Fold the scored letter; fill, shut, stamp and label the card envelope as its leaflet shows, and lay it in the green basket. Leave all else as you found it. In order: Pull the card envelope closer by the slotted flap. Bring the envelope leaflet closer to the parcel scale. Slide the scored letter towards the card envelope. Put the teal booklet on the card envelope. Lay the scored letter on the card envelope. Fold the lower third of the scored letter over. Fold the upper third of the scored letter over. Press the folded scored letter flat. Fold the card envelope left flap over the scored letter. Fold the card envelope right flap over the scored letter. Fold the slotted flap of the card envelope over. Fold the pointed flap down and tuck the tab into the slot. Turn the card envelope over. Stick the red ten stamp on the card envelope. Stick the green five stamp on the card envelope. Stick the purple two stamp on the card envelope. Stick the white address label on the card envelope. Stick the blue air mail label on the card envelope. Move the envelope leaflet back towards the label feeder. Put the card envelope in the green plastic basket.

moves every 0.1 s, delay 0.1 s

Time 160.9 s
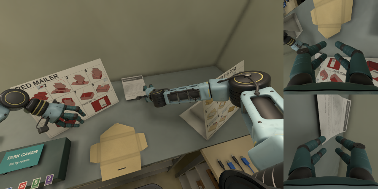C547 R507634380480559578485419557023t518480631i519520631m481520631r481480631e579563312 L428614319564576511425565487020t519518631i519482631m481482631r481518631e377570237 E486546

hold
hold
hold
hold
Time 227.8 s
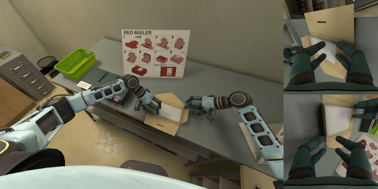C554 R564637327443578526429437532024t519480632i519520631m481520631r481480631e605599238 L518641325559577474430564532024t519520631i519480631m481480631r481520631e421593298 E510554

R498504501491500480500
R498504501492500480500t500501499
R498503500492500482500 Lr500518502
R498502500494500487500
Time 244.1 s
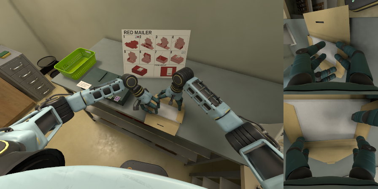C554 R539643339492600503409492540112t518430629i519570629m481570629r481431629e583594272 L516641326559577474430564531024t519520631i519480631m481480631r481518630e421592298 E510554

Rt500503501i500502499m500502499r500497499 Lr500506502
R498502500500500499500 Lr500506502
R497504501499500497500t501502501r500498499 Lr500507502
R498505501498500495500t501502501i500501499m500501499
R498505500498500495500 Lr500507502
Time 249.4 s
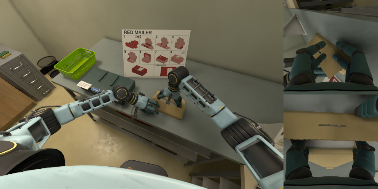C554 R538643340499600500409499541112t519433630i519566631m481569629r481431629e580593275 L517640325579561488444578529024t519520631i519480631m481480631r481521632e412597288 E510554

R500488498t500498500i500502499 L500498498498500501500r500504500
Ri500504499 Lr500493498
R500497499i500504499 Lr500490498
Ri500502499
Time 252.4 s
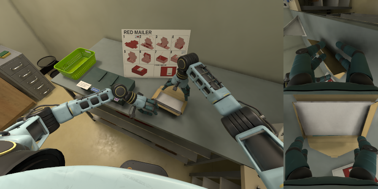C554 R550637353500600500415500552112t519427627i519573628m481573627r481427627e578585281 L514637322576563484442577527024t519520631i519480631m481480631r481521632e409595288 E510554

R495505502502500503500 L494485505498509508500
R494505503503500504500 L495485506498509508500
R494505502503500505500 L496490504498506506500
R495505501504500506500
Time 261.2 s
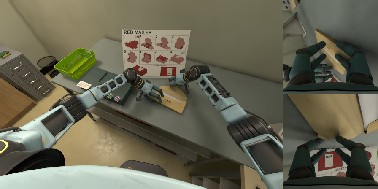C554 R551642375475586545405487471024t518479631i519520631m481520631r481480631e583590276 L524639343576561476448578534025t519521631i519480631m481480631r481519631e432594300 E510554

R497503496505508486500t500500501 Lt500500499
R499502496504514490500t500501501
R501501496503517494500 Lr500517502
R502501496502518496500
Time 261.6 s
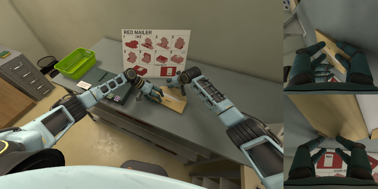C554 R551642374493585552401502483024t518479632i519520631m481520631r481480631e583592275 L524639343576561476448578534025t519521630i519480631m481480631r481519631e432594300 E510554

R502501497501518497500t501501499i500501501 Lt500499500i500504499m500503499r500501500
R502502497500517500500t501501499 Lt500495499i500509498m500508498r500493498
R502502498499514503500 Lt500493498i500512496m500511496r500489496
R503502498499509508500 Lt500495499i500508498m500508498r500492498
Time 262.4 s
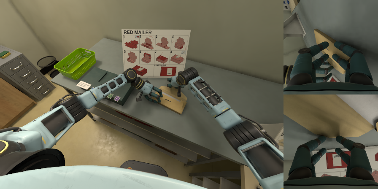C554 R552642373498586552400493506024t519480631i519521632m481520631r481480631e582594274 L524640343576561476448578534019t519518630i519483630m481483630r481515630e432594299 E510554

R500491499499497505500 Lt500503501r500512502
R500490500500497504500 Lr500512502
Lr500512502
Rt500500499 Lr500512502
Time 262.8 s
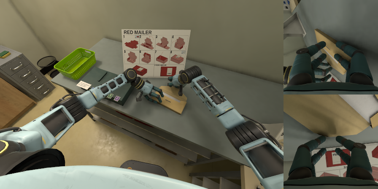C554 R552640373493586551401489504023t519481631i519520631m481520631r481480631e583593273 L524640343576561476448578534024t519520631i519480631m481481631r481517630e432594299 E510554

Rt500499500 Lr500513502
hold
Lr500513503
Lr500514503
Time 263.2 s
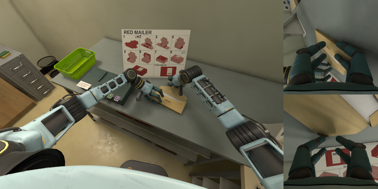C554 R552640373492586551401489504024t519480631i519520631m481520631r481480631e583593273 L524639343576561476448578534024t519520631i519480631m481481631r481518630e432594299 E510554

hold
Lr500514503
R499500499500497497500
R498500500501492493500 Lt499500500r500515503
R497499500502489489500
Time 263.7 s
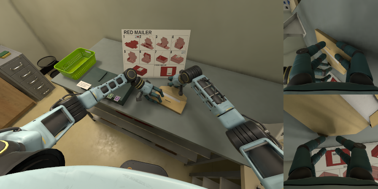C554 R552640373493586551400491502024t519480631i519520631m481520631r481480631e583593274 L524639343576561476448578534024t519521631i519480631m481481631r481518631e432594299 E510554

R496499501503487487500
R496501501503486489500 Lr500516503
R497503501502484493500
R498504501501483497500
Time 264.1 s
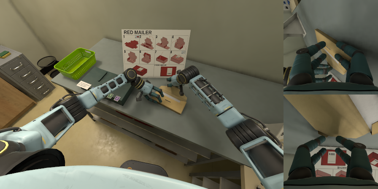C554 R551640374496585553401505486024t519480631i519520631m481520631r481480631e584592274 L524639343576561476448578534024t519521631i519480631m481481631r481519631e432594299 E510554

R498504502501482498500 Lr500517503
R499505501500487500500 Lt500499500
R499506501499495503500
R501505499498503503500i500500501
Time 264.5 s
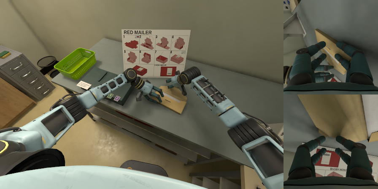C554 R550642374488585552406507468024t519480631i519520631m481520631r481480631e584591275 L524639343576561476448578534024t519521631i519480631m481481631r481519631e432594299 E510554

R500503498499508502500 Lr500518503
R501502498499512501500
R501502498500513500500
R502502498500514499500 Lr500518502
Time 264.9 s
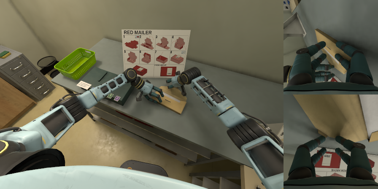C554 R550642374491585552403503477023t519480631i519519631m481520631r481480631e584592275 L524639343576561476448578534024t519520631i519480631m481481631r481519631e432594300 E510554

R501502498501513498500i500502501
R501502498501513497500
R501502498501512497500t500501500i500502501
R501502497501513497500i500502501
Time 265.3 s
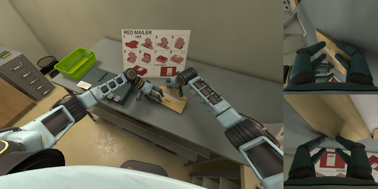C554 R551642374500585553401506492023t519480631i519519631m481520631r481480631e582593275 L524639343576561476448578534024t519520631i519480631m481481631r481519631e432594300 E510554

R501502497500515498500 Lr500519502
R501503497500516501500i500502501
R502503497499515504500
R502503498500511508500i500503501
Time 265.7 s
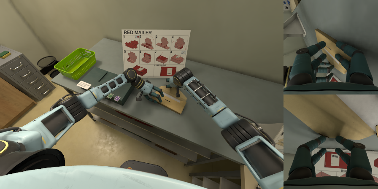C554 R552642373509585552401506508022t519480631i519519631m481520631r481480631e579594275 L524639343576561476448578534024t519520631i519480631m481481631r481519631e432594300 E510554

R503503498500506511500
R503503499500502510500
R502503499500500508500i500501501
R500498500500496505500t501499500i500499500 Lr500519502
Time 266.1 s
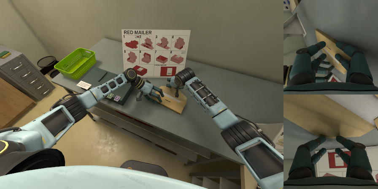C554 R552642373503586552401495515024t518481631i519522632m481520631r481480631e581595274 L524639343576561476448578534024t519520631i519480631m481481631r481520631e432594300 E510554

R499490501500493503500
R499488501500492502500i500499499
hold
hold
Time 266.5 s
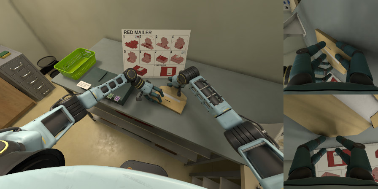C554 R552639373497586551401492508024t519480631i519520631m481520631r481480631e583594273 L524639343576561476448578534023t519520631i519480631m481481631r481519631e432594299 E510554

Lr500520502
R500499500
Lr500520503
Lt499500499
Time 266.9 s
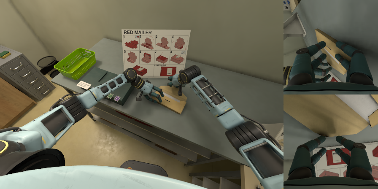C554 R552639373496586551401491507024t519480631i519520631m481520631r481480631e583594273 L524639343576561476448578534023t519520631i519480631m481481631r481520631e432594300 E510554

hold
hold
R500499500499495503500
R500498500498489506500
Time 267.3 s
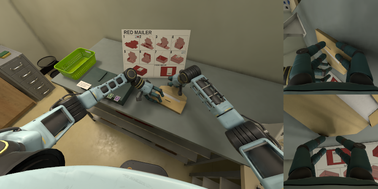C554 R552639373494586551401490505024t519480631i519520631m481520631r481480631e583593273 L524639343576561476448578534023t518520630i519480631m481481631r481520631e432594300 E510554

R501497501498484509500 Lt500501501
R501497501499482510500
R501497501499482511500
R501497502498483511500
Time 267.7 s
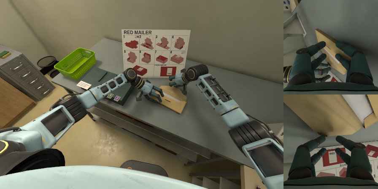C554 R552638373475585546403479486024t519480631i519520631m481520631r481480631e585592274 L524639343576561476448578534023t518520631i519480631m481481631r481520631e432594300 E510554

R504499506498488513500
R507502510497494514500
R507507508498498512500
R503511503498500509500
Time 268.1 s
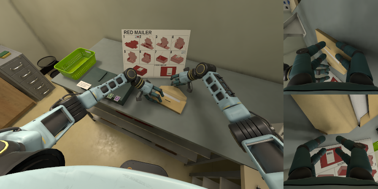C554 R553639376457581540410464476024t519480631i519520631m481520631r481480631e583589277 L524639343576561476448578534023t518520631i519480631m481481631r481520631e432594300 E510554

R499509496499500506500 Lt500501501r500519502
R497505492499500505500
R497497493498500507500
R499491495498500510500
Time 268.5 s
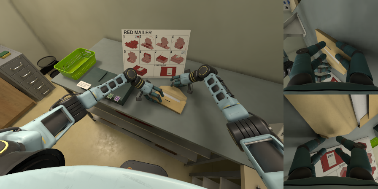C554 R553640374451578539413456477025t519479631i519520631m481520631r481480631e583590276 L524639343576561476448578534023t518520631i519480631m481481631r481520631e432594300 E510554

R500488496498501511500
R500486496498500510500t500502500 Lt500502500
R500485496498501510500
R499485494497501510500t500503500 Lr500518502
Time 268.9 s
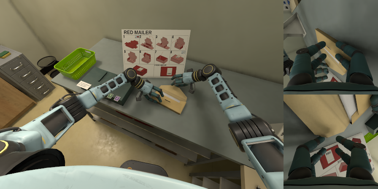C554 R553636373442572537419445479026t519478631i519520631m481520631r481480631e584590276 L524639343576561476448578534024t519520631i519480631m481481631r481520631e432594300 E510554

R496483490495506509500
R491480484493512507500t500503500e516510483 Lr500518503
R488481480490517505500t500503499
R486485478489518505500
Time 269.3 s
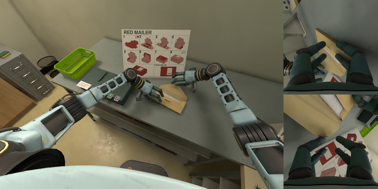C554 R551629369440570539422437492023t518481631i519520631m481520631r481480631e588593271 L524639343576561476448578534024t519520631i519480631m481481631r481520631e432594299 E510554

R487490479489519505500
R488494480489518505500
R489498480489518505500
R489501480489518505500t500499500
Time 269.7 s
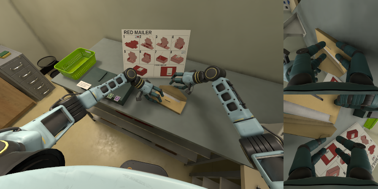C554 R547627362446572543427434518022t518482631i519520631m481520631r481480631e592597264 L524639343576561476448578534024t519520631i519480631m481481631r481521631e432594300 E510554

R490504481489519505500
R490507482489519505500 Lr500517502
R491512483489518505500
R492516484490517505500
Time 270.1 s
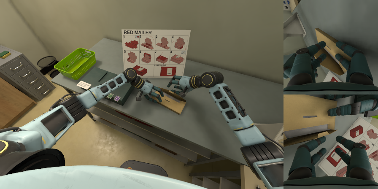C554 R544629355451575545438434543023t518481631i519520631m481520631r481480631e593600258 L524639343576561476448578534024t519520631i519480631m481481631r481520631e432594300 E510554

R495515486493511508500t501499501
R498511488498503511500
R501508490502498514500
R502507491504496515500
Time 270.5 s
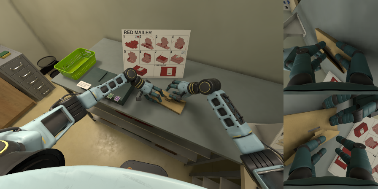C554 R542633351446571545450430551023t519481631i519520631m481520631r481480631e593603253 L524639343576561476448578534024t519520631i519480631m481481631r481520631e432594300 E510554

R502506492505495515500t500499500
R502506492505495515500
R498506489503497511500
R494505487
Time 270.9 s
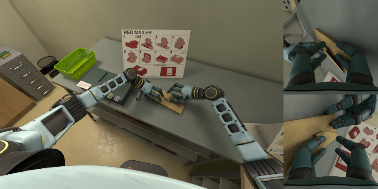C554 R543635348433558545460420544023t519481631i519520631m481520631r481480631e592606248 L524639343576561476448578534024t519520631i519480631m481481631r481520631e432594300 E510554

R492504487505499499500t500498500
R492503488510500493500
R493503489513500489500 Lr500516502
R494502490514500489500t499500500r500499500
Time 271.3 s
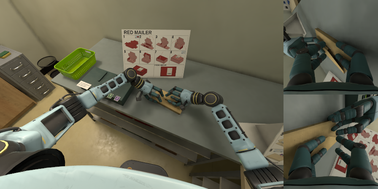C554 R540636344436557551456418537025t519479631i519520631m481520631r481481631e593607242 L524639343576561476448578534024t519520631i519480631m481481631r481520631e432594300 E510554

R497502496t500501500r500498500
R501501502t500501500
R504501507500500500500r500497500
R504500507498500501500
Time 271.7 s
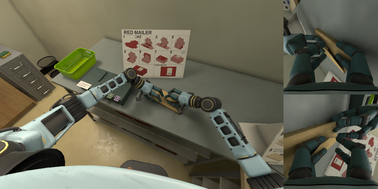C554 R540637344439557555451418530024t519480631i519520631m481520631r481482631e594607240 L524639344576561476448578534024t519520631i519480631m481481631r481520631e432594300 E510554

R503502505r500497501
R502503503498500502500r500496501
R501504502497500503500
R500503501496500503500r500495502
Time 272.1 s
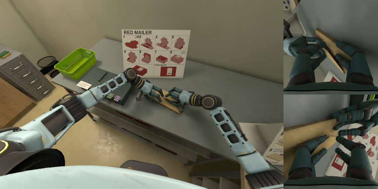C554 R541637345438557553453418532025t519479631i519520631m481520631r481482630e593607242 L524639344576561476448578534024t519520631i519480631m481481631r481520631e432594300 E510554

R499502498495500503500r500494502
R497502496496500503500
R497502496494500504500r500493502
R498502498493500505500t499501500
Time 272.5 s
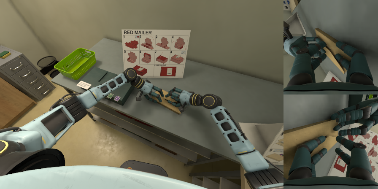C554 R541638345436557550456418537024t519480631i519520631m481520631r481483630e593607242 L524639344576561476448578534024t519520631i519480631m481481631r481520631e432594300 E510554

R499502499494500505500r500492502
R499501499r500491502
R497499501
R495495502t501500500r500490502
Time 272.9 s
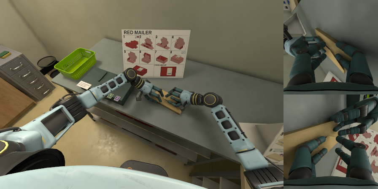C554 R541638345433557548459418541024t518480631i519520631m481520631r481482631e593607244 L524639344576561476448578534024t519520631i519480631m481481631r481520631e432594300 E510554

R494491504r500490502 Lt499502501
R493487505 Lr500515502
R495489504
Rr500498500
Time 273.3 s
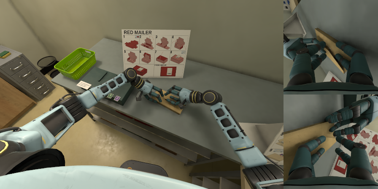C554 R539634346433557547459418541024t519480631i519520631m481520631r481474632e593606246 L524639343576561476448578534024t518520631i519480631m481481631r481520631e432594300 E510554

Rr500500501
Rr500502500
Rr500503500
Rr500503499
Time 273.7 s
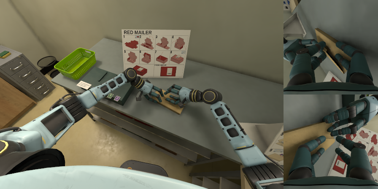C554 R538634346433557547459418541024t519480631i519520631m481520631r481476632e592606246 L524639343576561476448578534024t518520631i519480631m481481631r481520631e432594300 E510554

Rr500503499 Lt500502500
Rr500503499
hold
hold
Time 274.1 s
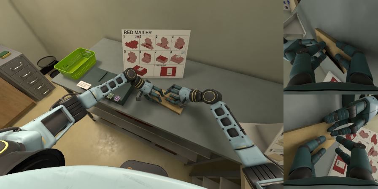C554 R538634346433557547459418541024t519480631i519520631m481520631r481479631e592606246 L524639343576561476448578534024t519520631i519480631m481481631r481520631e432594300 E510554

Rr500501500
R500500500
R501501501496500503500
R503502502491500505500
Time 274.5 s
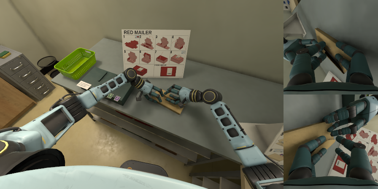C554 R539634346433557547460418542024t519480631i519520631m481520631r481481631e592606246 L524639343576561476448578534024t519520631i519480631m481481631r481520631e432594300 E510554

R504502503488499507500
R505502503487499508500r500499500
R505502502487499509500r500498500
R506502503487500508500
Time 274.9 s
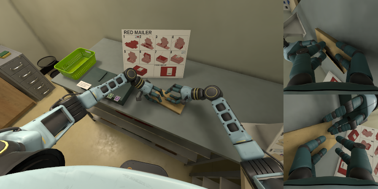C554 R540635347427557537467422554024t519480631i519520631m481520631r481482631e591605251 L524639343576561476448578534024t519520631i519480631m481481631r481520631e432594300 E510554

R507501508491500506500
R507501514r500497501
R505501514502500498500
R501501512507500493500r500497501
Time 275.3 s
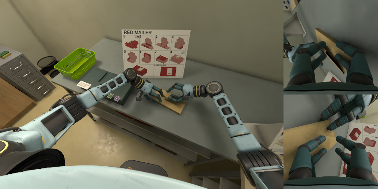C554 R542635351424556533471425559024t519480631i519520631m481520631r481480631e590603256 L524639343576561476448578534024t519520631i519480631m481481631r481520631e432594300 E510554

R498502509511500491500r500499500 Lr500515503
R497502510511501491500t499499500 Lt499502501
R499505514507501495500r500501500
R499506518501500499500t498499500
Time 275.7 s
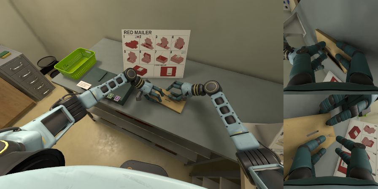C554 R542636354429559540463422551023t519481631i519520631m481520631r481479631e589603257 L524639344576561477448578535025t518521632i519480631m481481631r481521631e432594300 E510554

R500507516496500504500 Lt500501500
R500507511492500506500 Lt501499500
R501506506490501508500t499496501 Lt501498499r500513502
R500506504491501508500t499496501
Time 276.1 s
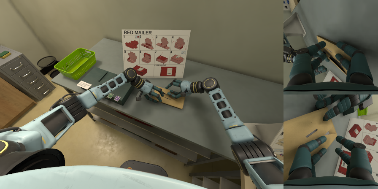C554 R542637359426557535468424557024t518480631i519520631m481520631r481482631e586601263 L524639344576561477448578535025t518521631i519480631m481481631r481521631e432594300 E510554

R498503499t500499500
R496504495498500502500t501501500r500497500
R495504494500500500500r500496500
R495504493501500500500r500495501
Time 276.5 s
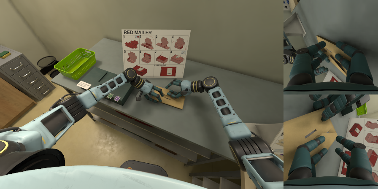C554 R542638358424557533470426560024t519480631i519520631m481520631r481484630e585601264 L524639344576561477448578534024t519520631i519480631m481481631r481520631e432594299 E510554

R496503494r500493501
Rr500492502
Rr500491502
Rr500490502 Lr500513502
